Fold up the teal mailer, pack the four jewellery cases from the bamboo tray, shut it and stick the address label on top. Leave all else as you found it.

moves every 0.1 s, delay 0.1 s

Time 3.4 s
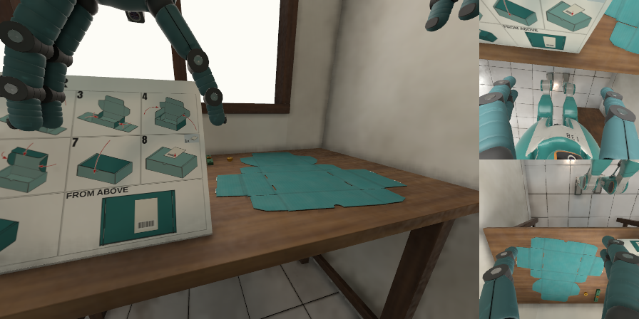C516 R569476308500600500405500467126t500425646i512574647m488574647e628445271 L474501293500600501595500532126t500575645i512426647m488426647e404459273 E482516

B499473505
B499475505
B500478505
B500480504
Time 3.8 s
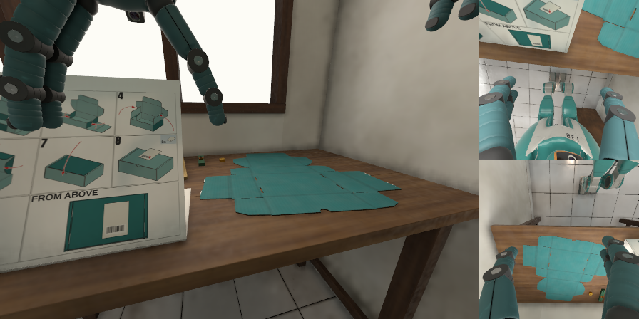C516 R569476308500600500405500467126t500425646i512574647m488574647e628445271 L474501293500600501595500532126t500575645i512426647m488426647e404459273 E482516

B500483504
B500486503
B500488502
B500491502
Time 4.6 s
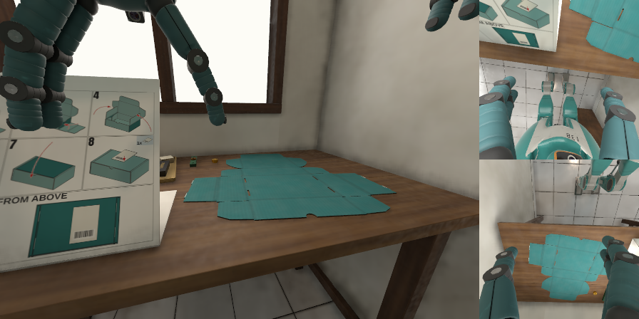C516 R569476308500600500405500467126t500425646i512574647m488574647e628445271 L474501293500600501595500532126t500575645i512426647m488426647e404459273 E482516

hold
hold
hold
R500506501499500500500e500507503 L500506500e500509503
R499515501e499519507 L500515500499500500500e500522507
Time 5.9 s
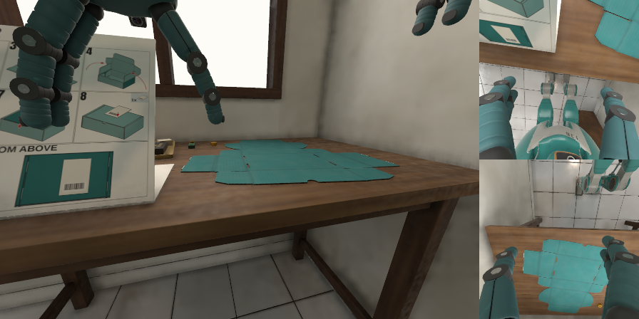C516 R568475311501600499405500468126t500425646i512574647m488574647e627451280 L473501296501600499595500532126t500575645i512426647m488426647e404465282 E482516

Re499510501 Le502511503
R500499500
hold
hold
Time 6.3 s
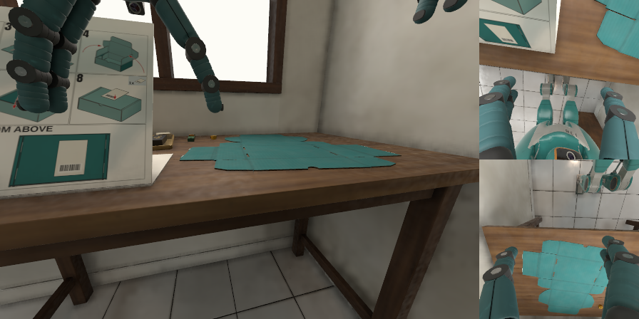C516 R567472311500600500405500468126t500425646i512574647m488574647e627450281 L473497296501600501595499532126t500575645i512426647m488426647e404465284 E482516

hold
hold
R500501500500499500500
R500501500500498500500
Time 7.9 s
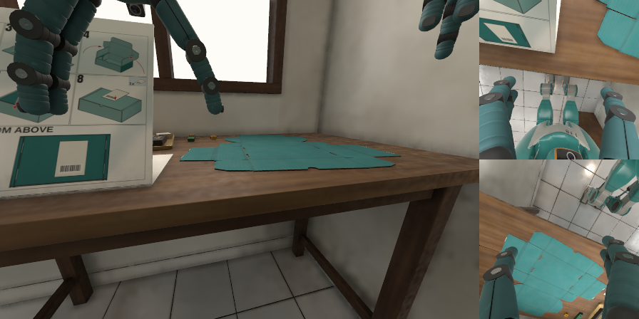C516 R564476315500600499426500433126t500425646i512574647m488574647e625450284 L473498296501600500595499532126t500575645i512426647m488426647e404465284 E482516

R496504506500483500500e497498504
R496503507500482501500e497498504
R497503507500481500500e497497504
R497503508500480500500e497496503
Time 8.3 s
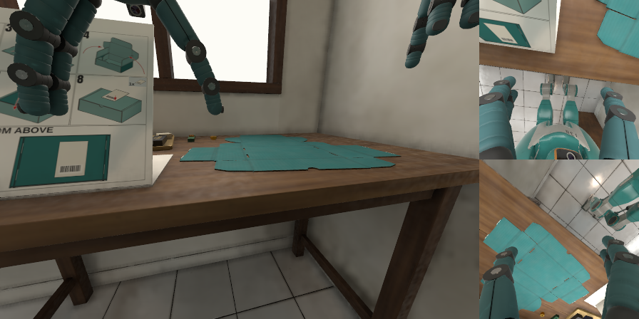C516 R563477318501600498447499415126t500425646i512574647m488574647e623449286 L473498296501600500595499532126t500575645i512426647m488426647e404465284 E482516

R497503508500480500500e497496503
R498503508500479500500e497496502
R499502508500479500500e498495501
R501502508500479500500
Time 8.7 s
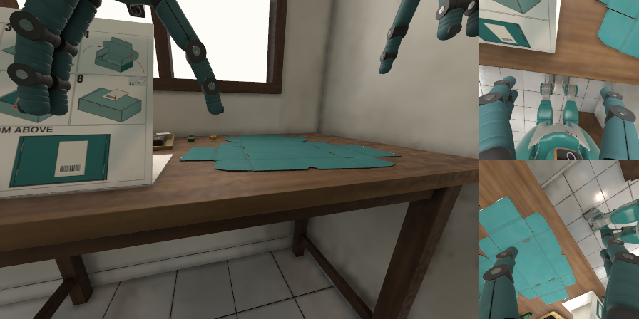C516 R562478321502600498475499403126t500425646i512574647m488574647e622447287 L473498296501600500595499532126t500575645i512426647m488426647e404465284 E482516

R501501508500479500500
R502502508500479500500
R503502509501479501500
R504502509501478501500e500502501
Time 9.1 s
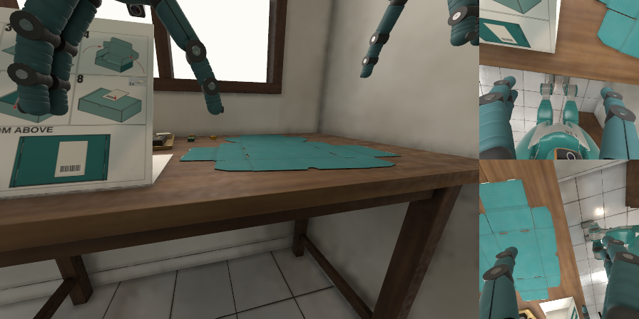C516 R563479325503600499507499400126t500425646i512574647m488574647e621444287 L473498296501600500595499532126t500575645i512426647m488426647e404465284 E482516

R505501508500479500500e501502502
R506500508500479501500e502517509
R507501508500479501500e502489491
R507502508500478501500e501478484
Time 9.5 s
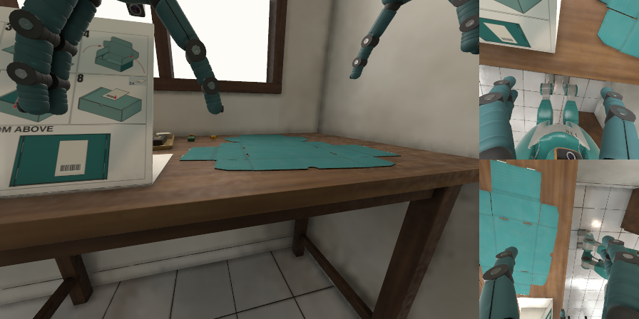C516 R565479329501600499536499407126t500425646i512574647m488574647e621447288 L473498296501600500595499532126t500575645i512426647m488426647e404466284 E482516

R511502507501477502500e503483482
R511502506501478503500e504495489
R510503506501480502500e504499493
R509503506501481502500e503500494
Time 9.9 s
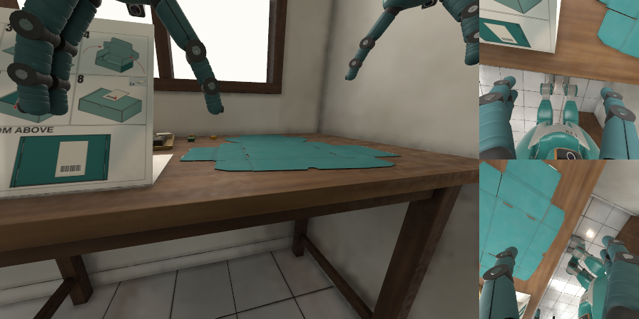C516 R569480332499600500564501423126t500425646i512574647m488574647e622442283 L473498296501600500595499532126t500575645i512426647m488426647e404465284 E482516

R509504505501482503500e503502494
R509504504500482503500e504503494
R509504504501482503500e504503494
R508505504501483503500e504503494
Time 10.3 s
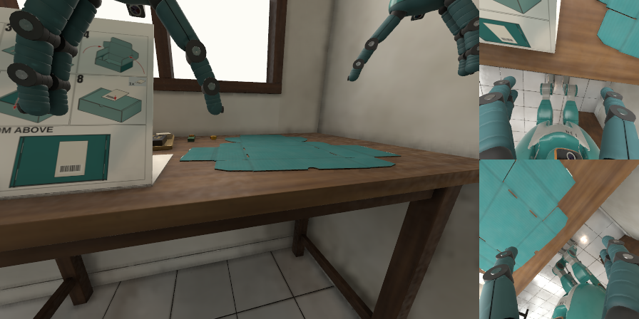C516 R573482334494600500582505443126t500425646i512574647m488574647e624442280 L473498296501600500595499532126t500575645i512426647m488426647e404465284 E482516

R507506503501484503500e504504495
R507506502501484503500e504505495
R506506502502484504500e504506495
R505507502502485504500e503506496
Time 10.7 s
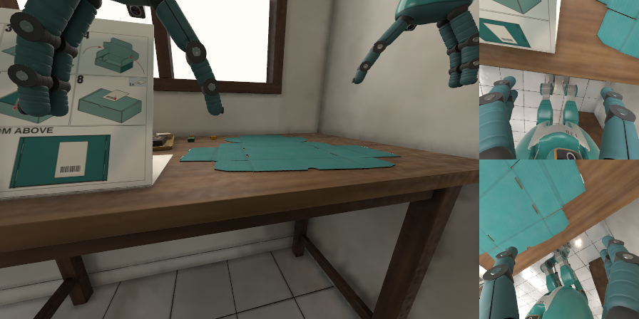C516 R577484335489599500593510465126t500425646i512574647m488574647e626444278 L473498296501600500595499532126t500575645i512426647m488426647e404465284 E482516

R504507502501486503500e503506497
R503507502501487503500e502506499
R503506502501488503500e503507498
R503506501501489503500
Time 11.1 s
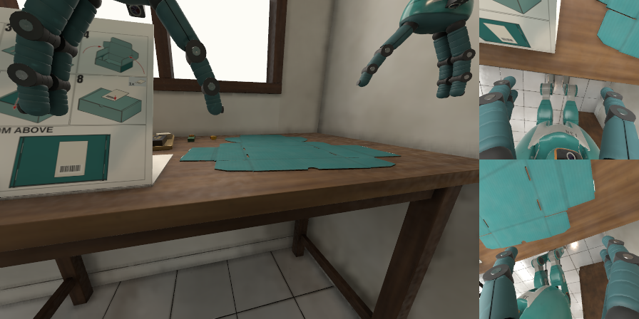C516 R578488336484599499598516486126t500425646i512574647m488574647e627447277 L473498296501600500595499532126t500575645i512426647m488426647e404465284 E482516

R502506500502490503500
R501506500502491503500e502506498
R500505500501492502500
R500504501501493502500
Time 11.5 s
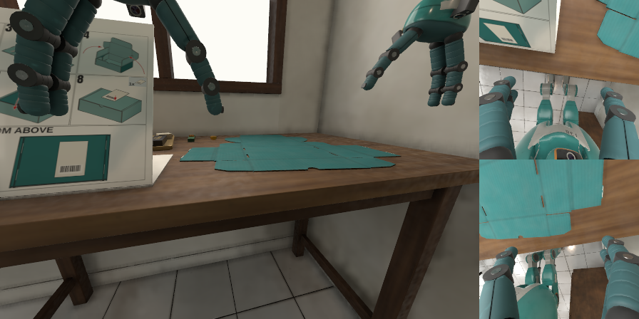C516 R579490336480598498598520501126t500425646i512574647m488574647e628449275 L473498296501600500595499532126t500575645i512426647m488426647e404465284 E482516

R501504501500494502500
R500503500501496501500
R500502500501497501500e501505500
hold
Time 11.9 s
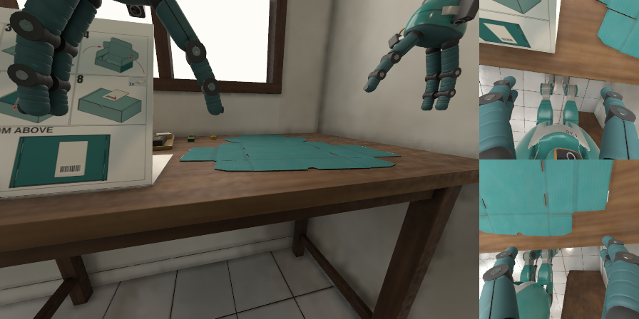C516 R579492336478598498597522509126t500425646i512574647m488574647e628450275 L473498296501600500595499532126t500575645i512426647m488426647e404465284 E482516

R500500500500499500500
hold
hold
hold
R501503501t500508500i500492500m500492500 L505499504t500492500i500509500m500509500e503491501
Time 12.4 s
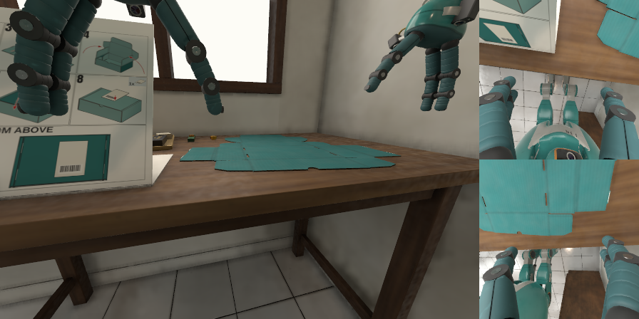C516 R579492336478597498597522511126t500425646i512574647m488574647e628451275 L473498296501600500595499532126t500575645i512426647m488426647e404465284 E482516

R501506502t500512500i500488500m500488500 L510499508500501500500t500488500i500512500m500512500e506484502
R501508502t500511500i500489500m500489500 L511498509t500489500i500511500m500511500e507482502
R501507502t500509499i500490499m500490499 L511499509501501499500t500491500i500511500m500511500e506483501
R501507501t500507500i500489500m500489500 L511499509t500493500i500511500m500511500e505481500
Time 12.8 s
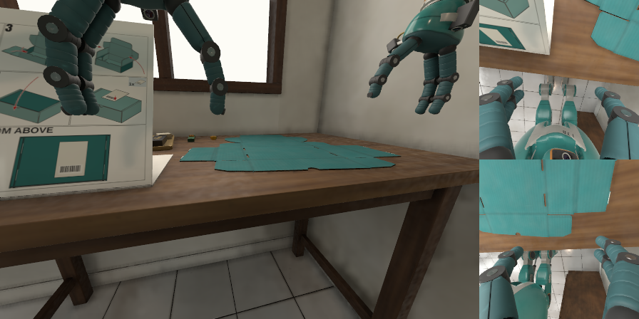C516 R579494337478597498597522510110t500436646i512562647m488562647e628451275 L476498299500600500595500531110t500564646i512437647m488437647e406460285 E482516

R501507501t500506500i500489500m500489500 L511499509500501498500t500494500i500511500m500511500e506482500
R501507501t500506500i500488500m500488500 L511499509500501498500t500494500i500511500m500511500
R501507502t500507500i500489500m500489500 L511500510501501498500t500494500i500511500m500511500
R501507502t500507500i500489500m500489500 L510500510t500493500i500511500m500511500
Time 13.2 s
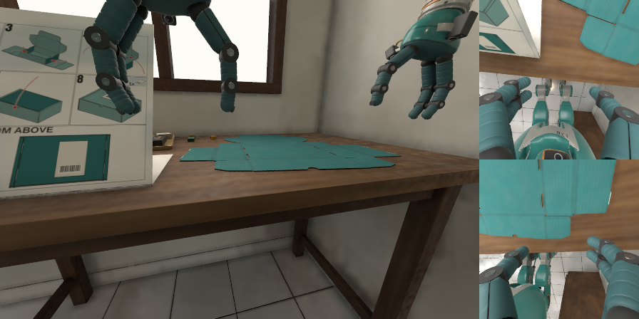C516 R580497337478598498597522510089t500444646i512550647m488550647e629451275 L481497303503600501595497530089t500556646i512450647m488450647e409454285 E482516

R501507502t500508500i500488500m500488500 L510500510500502499500t500492500i500511500m500511500
R501507501t500509500i500488500m500488500 L511500509500502498500t500491500i500512500m500512500
R501507502t500509500i500488500m500488500 L511501510501502497500t500491500i500512500m500512500
R500507502t500509500i500488500m500488500 L510501510501502497500t500491500i500512500m500512500
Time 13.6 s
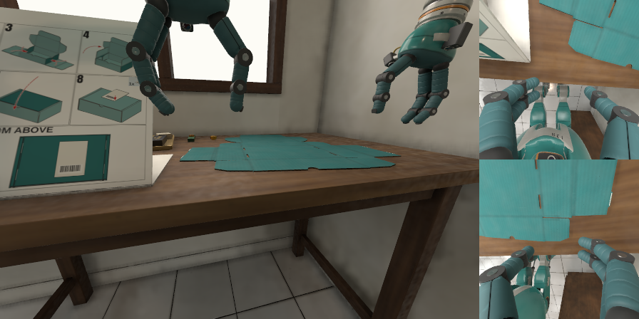C516 R580500338478598498597522511066t500453646i512536647m488536647e629451275 L486497307505600501596495528067t500547646i512463647m488463647e413454287 E482516

R500506502t500510500i500487500m500487500 L509501511501503497500t500491500i500513500m500513500
R501506501500500501500t500512500i500489500m500489500 L508501512501503497500t500489500i500511500m500511500
R501506501t500512500i500494500m500494500 L508502512501503497500t500488499i500506499m500506499
R501506501t500513500i500496500m500496500 L506503512501503497500t500487499i500504499m500504499
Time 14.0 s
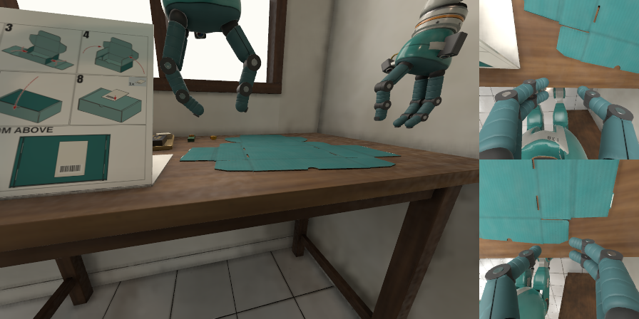C516 R580503339478597498597523511039t500465646i512522647m488522647e628451275 L490498312509600502597491524041t500536646i512478647m488478647e416456288 E482516

R500506502t500504499i500498499m500498499 L504503513501504496500t500487500i500502500m500502500
R500506502t500508497i500492497m500492497 L502504513501504496500t500493498i500507498m500507498
R500505501t500504500i500499500m500499500 L500505513501503497500t500498500i500501500m500501500
R501505501t500507499i500496499m500496499 L498505513501503497500t500494498i500503499m500503499
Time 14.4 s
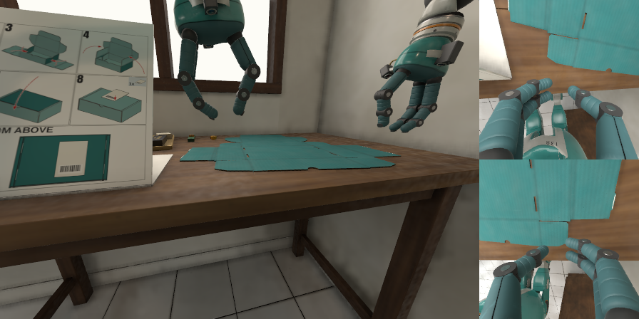C516 R580506339477597498597523510024t500476645i512517646m488517646e628451276 L492499318514599503597486518022t500521645i512482646m488482646e416458289 E482516

R501505501t500514495i500491497m500491497 L497506513501503497500t500485495i500509497m500509497
R500505501t500501501i500503501m500503501 L496508512500502498500t500499500i500500501m500500501
R500505501t500497502 L495508511500501498500t500504502i500496501m500496501
R500505500 L495508510501501498500
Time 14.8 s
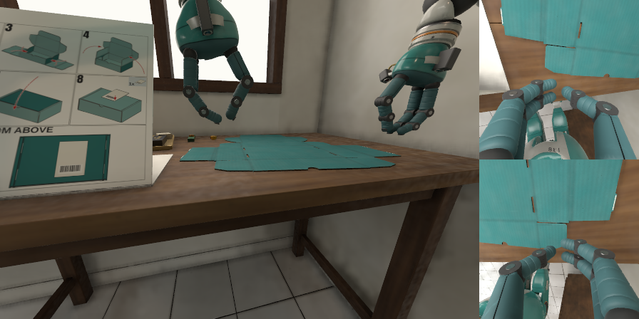C516 R581508340477597498597523510007t500487642i512511644m488511644e628451276 L491502323518598503597482514007t500512642i512489645m488489645e415461289 E482516

R500504500 L494508509501501499500i500496501m500496501
R500504500 L494508508500501499500
R500504501 L495508507500501499500
R500504501 L495508507
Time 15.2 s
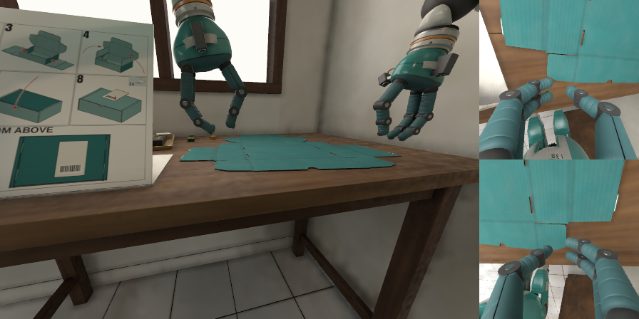C516 R581510340477597498597523511020t500481645i512518647m488518647e628451276 L488505327520598503597479512020t500519645i512482646m488482646e414464289 E482516

R500504500 L496507506500501500500
R500503500 L496506505
R501503500 L496506504
R501503501 L496506504501500499500
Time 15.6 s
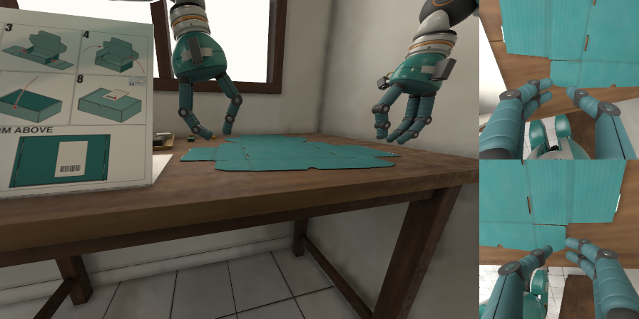C516 R581511340477597498597523511020t500481645i512518647m488518647e628451276 L487508330521598502597479511020t500519645i512482647m488482647e413466288 E482516

R500503501 L497506504
R499503500 L497506504
R500503500 L497505504
L498503503
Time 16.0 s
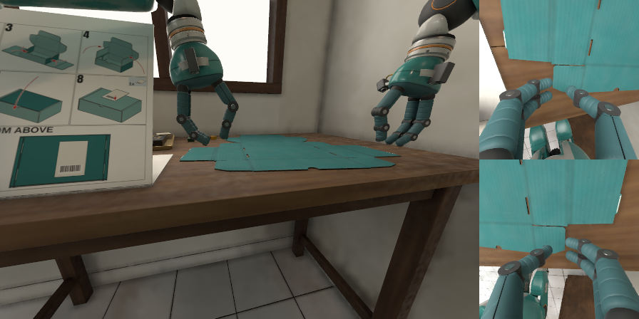C516 R581513340477597498597523511020t500481645i512518647m488518647e628451276 L485511332522598503597478511020t500519645i512482647m488482647e412468288 E482516

hold
L500500500500501500500
hold
hold
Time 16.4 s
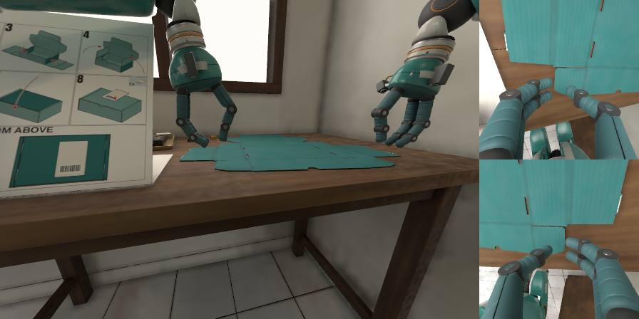C516 R581513340477597498597523511020t500481645i512518647m488518647e628451277 L484512333522598503597478510020t500519645i512482647m488482647e412468288 E482516

R500511500500501500500 L501508500
R500522499500502500500 L503516500500501500500
R500524500500502500500 L503520500500502500500
R500519500500502500500 L502519500500502500500
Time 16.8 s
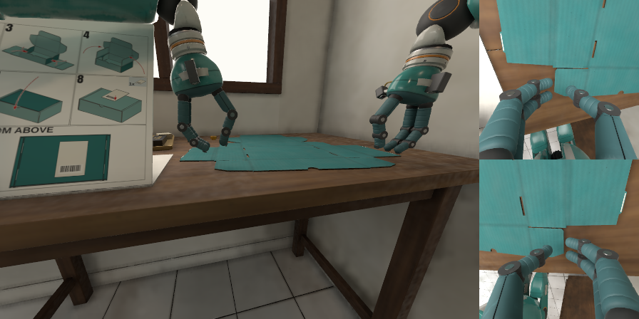C516 R581518340478597498597523509020t500481645i512518647m488518647e628450277 L485515332522598503597478509020t500519645i512482647m488482647e412470288 E482516

R500510499 L502517500
R500504499 L502514500500501500500
L501508501
Ri500502501
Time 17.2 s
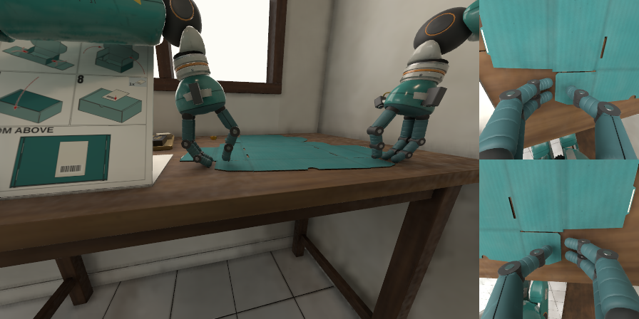C516 R581522341478598499597522508019t500481645i512517646m488517646e628450278 L486522333522598502597478507020t500519645i512483646m488483646e413474288 E482516

Rm500502501
Ri500503501
R498503499m500503501 L501503501i500498501m500498501
R496503499 L504502501
R494502499i500503502 L507502501
R495502499m500502502 L506502501i500498501m500498501
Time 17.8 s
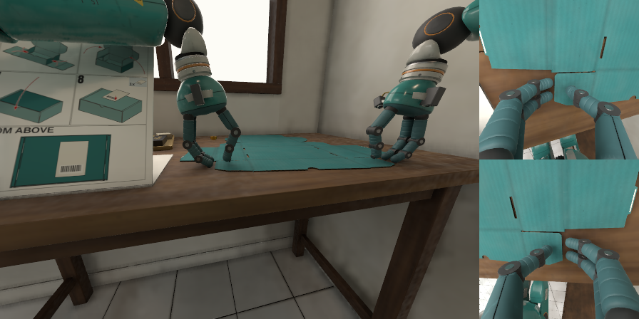C516 R580522341478598499597522507020t500481645i512518646m488518646e628450278 L487522333521598502597478507020t500519645i512482646m488482646e413474289 E482516

R496502499 L504502501
Ri500502501m500501501
L502502500
R498503500 L502502500
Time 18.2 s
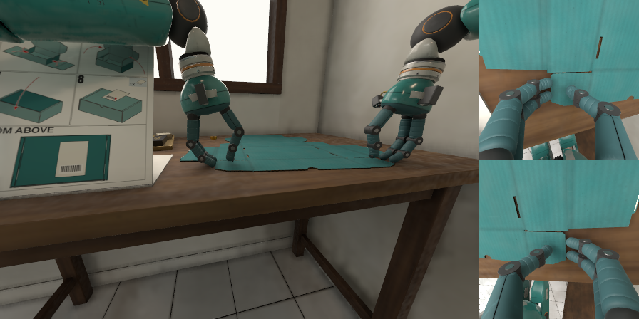C516 R579522341478598499597522508021t500481645i512519647m488519647e627450278 L488522333521598502597479507021t500519645i512482647m488482647e415474289 E482516

R497503500 L503502500
Ri500500501 L503502500
Rm500500501
Rm500499500 L502503500
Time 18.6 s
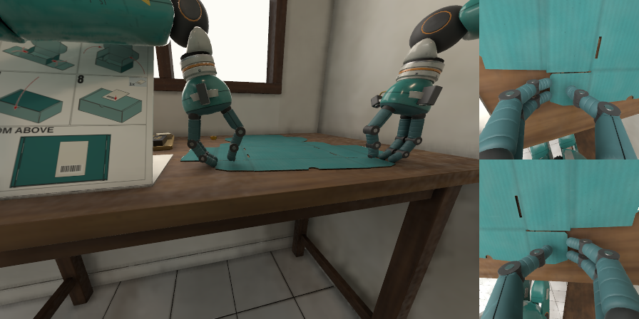C516 R579522341478598499597522507021t500481645i512519647m488519647e627450278 L489522333521598503597479507021t500519645i512481647m488481647e415474289 E482516

Li500500501
Ri500499500
Li500501500
R498503499 Lm500500501
L502503500
R498502500 L503502500m500501500
R497502500 L504503500
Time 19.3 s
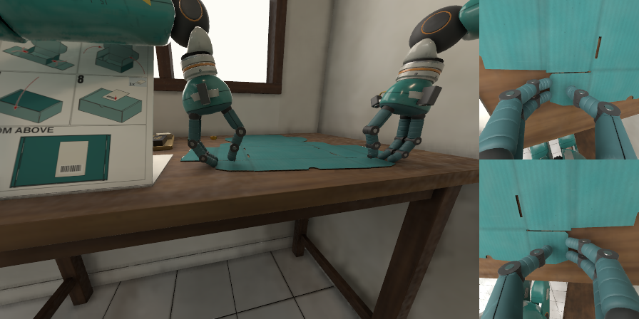C516 R579522340478598499597522507020t500481645i512518647m488518647e627450278 L489522333521598503597479507021t500519645i512481647m488481647e415474289 E482516

Lm500501500
L503503500i500502500
R497503499 Li500503500m500502500
Rm500498499 L503503500
hold
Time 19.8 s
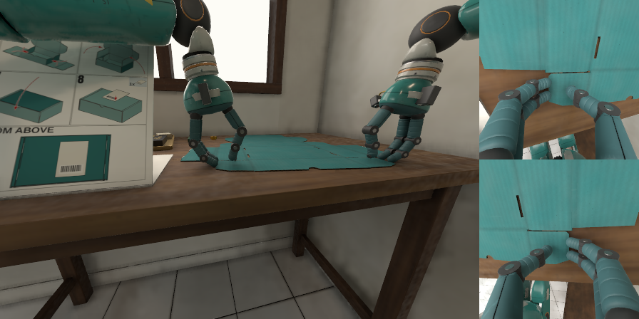C516 R578522340478598499597522507022t500481645i512519647m488519647e627450279 L489522333521598503597479507022t500519645i512480647m488480647e416474290 E482516

R498503500 Li500504499m500503499
Ri500497499
L503503500i500505499m500504499
Rm500497500 L504503500
R497502499
Ri500497500 Li500505499
Ri500496500 Li500506499m500505499
R497503500m500496500 L504503500
R496503500
Ri500495499m500495499
Li500507498
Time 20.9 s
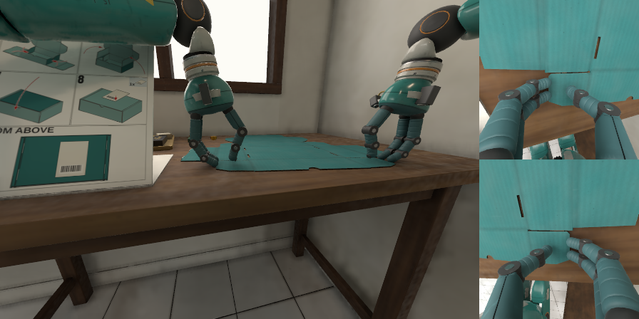C516 R578522340479598499597521507022t500481645i512520647m488520647e627450279 L489522333521598503598479507022t500519645i512480647m488481647e416473290 E482516

Lm500506499
Ri500494499m500494499
R497503500 L505503499i500507499
R500503500 L508503497500499498500i500507499
R503503501500497502500i500494499m500494499 L512503494499498498500m500507499
R509503504500495502500 L519503488499496498500i500508498
R515503506499493501500i500495499m500495499 L526503482499494499500i500509498
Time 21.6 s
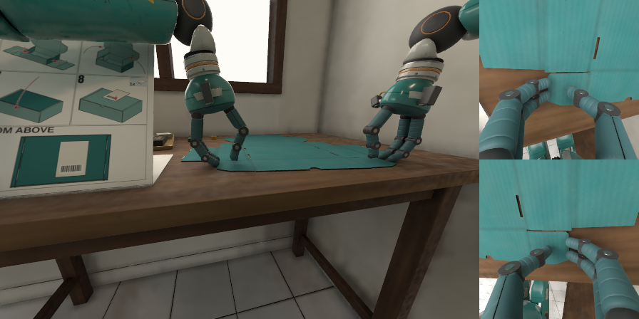C516 R579522341478598499597522509020t500481645i512518647m488518647e627450278 L490522332521598503597479509022t500519645i512480647m488480647e417473290 E482516

R520503507499491501500 L532503478500492499500m500508498
R522503508500490501500 L536503476500491498500i500510498m500509498
R523503508500489501500 L538503476499490498500i500510497
R522503508500489501500 L538503477499490498500
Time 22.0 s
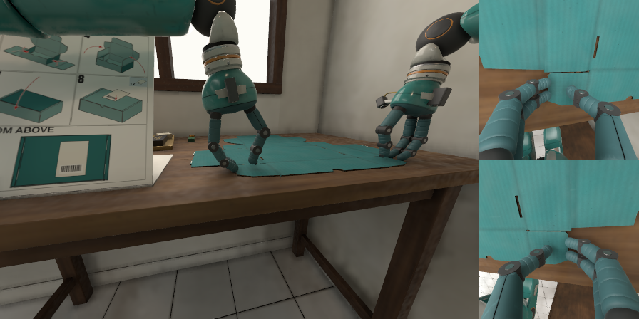C516 R588522343479598496596522520020t500481645i512517647m488517647e627450279 L501522324520598506596479521022t500519645i512480647m488480647e421473291 E482516

R519503507500491501500m500496499 L535502479500491498500i500511497m500509497
R515503506499492501500 L531502482500493498500m500509497
R510504504499494501500i500497499 L523502488500495499500
R505503502499496502500 L517501492500497498500i500511497m500509497
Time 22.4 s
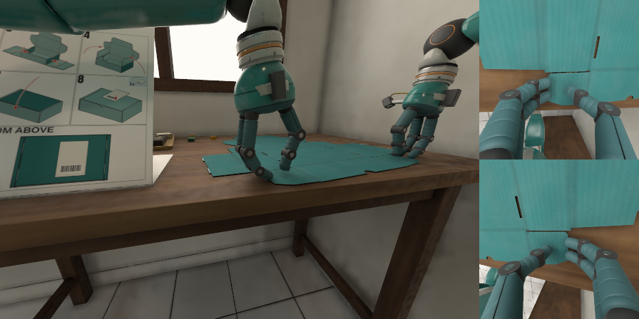C516 R597522347479598493592522533020t500481645i512517647m488517646e626450281 L514522316519598508592479533021t500519645i512481647m488481647e430473293 E482516

R502501501498498505500m500497499 L510500496501499494500
R500500500496499508500 L506498498502500490500m500509497
R499499500496499510500 L503496500503500488500i500512496
R499498500495500511500i500497500 L502495500504500487500
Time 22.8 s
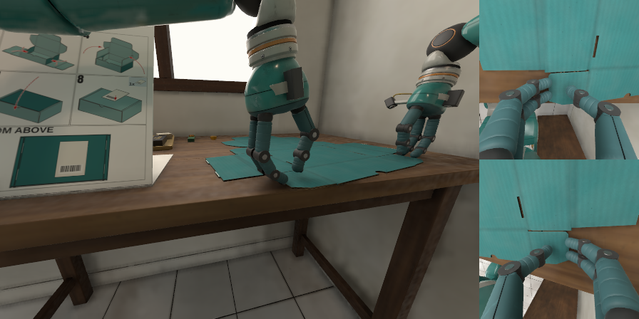C516 R600521347474596490589528535020t500481645i512518646m488518646e626450282 L517522313524596510590474536021t500519645i512481647m488482647e430474293 E482516

R500496499494500513500m500495499 L501494500505500486500
R499495499494499514500i500495499 L501493500505500485500
R497491500496499511500i500493498m500492498 L502491500504501489500m500508497
R495488499497500507500m500491498 L504488501503501493500
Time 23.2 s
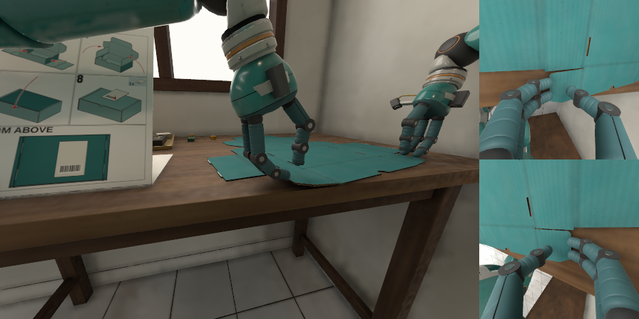C516 R601520347459590484583545533024t500481645i512522648m488522648e624450285 L517519313541590516583456534020t500519645i512482646m488483646e420479290 E482516

R493486498498500504500i500491497m500490497 L506486502
R491486497i500490497m500489497 L508486503501500497500m500506498
R487486496i500490497m500488497 L511486504i500509498
R484487495i500490497m500488497 L514487505m500503499
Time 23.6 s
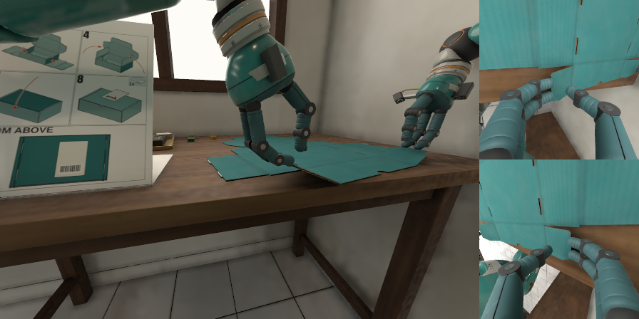C516 R600514347454587482581549532024t500481645i512521647m488522647e624450285 L517514314546587518581450532017t500519645i512484645m488485645e419478290 E482516

R481489493499499503500i500489497m500488497 L516489505i500506499m500501500
R479491492m500488497 L518492506i500504500m500498501
R478494492m500492499 L519495507i500499502m500495502
R478496492i500500501m500498501 L519496507i500496503m500492503
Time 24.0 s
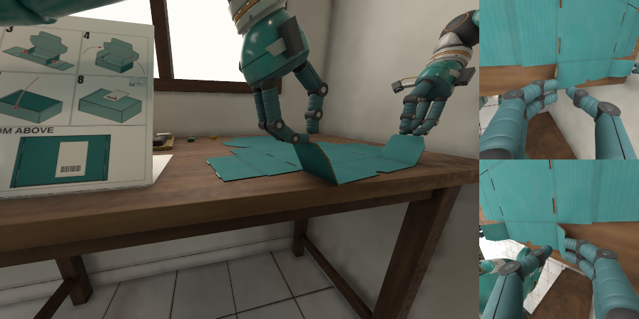C516 R595508345454587482581550532013t500481645i512511643m488511643e625449283 L523507316547586519580449532011t500519645i512491643m488491643e424474292 E482516

R480498493i500506503m500504503 L519497507i500493504m500492503
R482499493i500509505m500508505 L518498507i500490505
R481500493i500512505m500511505e502503498 L518500506i500488505
R481502493i500514506m500513506e502504497 L518502506i500487505
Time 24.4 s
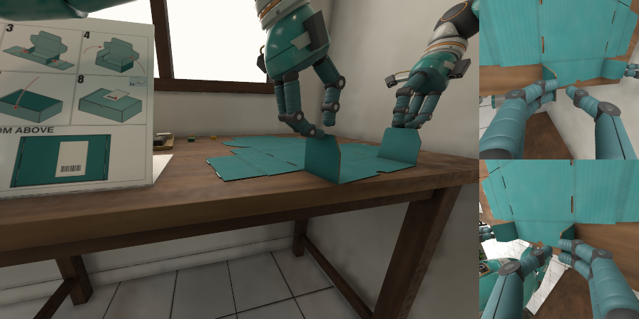C516 R587505342453586481580551532008t500481645i512506642m488506642e626449280 L530505319547586518580449532015t500519645i512492644m488483646e432472293 E482516

R483506493500500499500i500515505m500514505 L517505507i500486505
R485509494i500515505m500515505 L516508506499500501500i500485504
R487511494500500499500i500517505m500517505 L515511506499500502500i500484504
R487512494500500499500i500509502m500513503 L515513505499500502500i500483504
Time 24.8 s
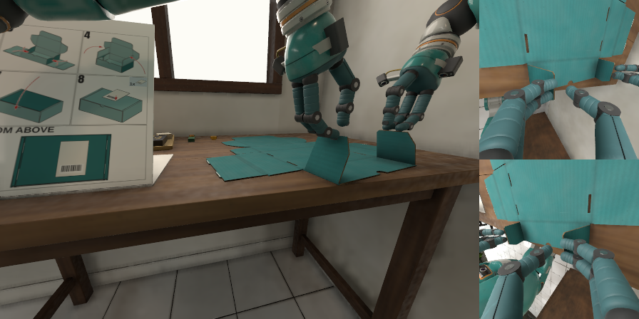C516 R579506339453587482580550532016t500481645i512515646m488513646e627450279 L538506322547586518580449532016t500519645i512489645m488483646e439472294 E482516

R487510494501500498500i500498499m500507501 L513511505499500501500i500490502
R487511494i500495498m500503500 L512511504499500501500i500501499
R489512496500500499500i500495498m500500499 L511511504i500507498
R491512496500500499500i500497499m500497499 L510512504500500501500i500509498
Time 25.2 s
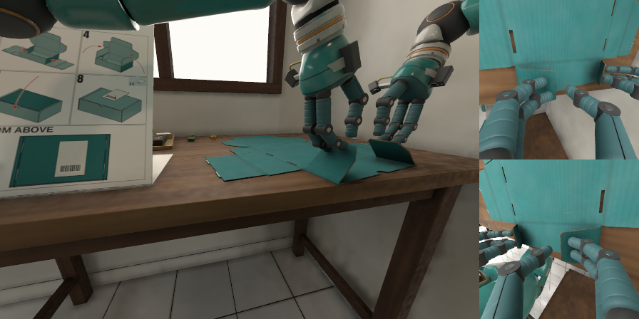C516 R574511337456588482581548533026t500481646i512521647m488526649e627450279 L543511324545588516582452533024t500519645i512473649m488483646e446473294 E482516

R492511497m500495499 L508512503i500508498
R494511497m500495499 L506511502500500501500i500506498
R496509498m500495498 L504509502i500504499
R498507499m500495498 L503507501
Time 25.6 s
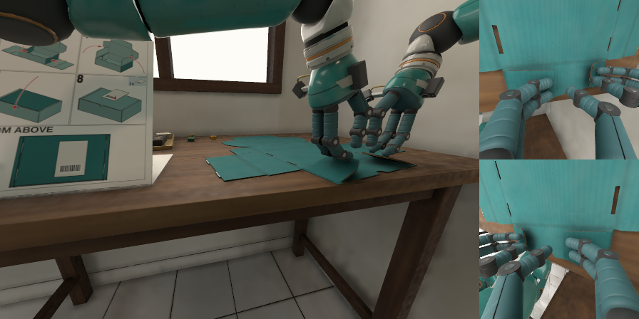C516 R570516336457588482582547533023t500481646i512518646m488522648e626450280 L547516325544589516582454533020t500519645i512483646m488483646e451475294 E482516

R499504500m500496499 L501504500i500499500
L500502500i500498501m500499500
Rm500499500
hold
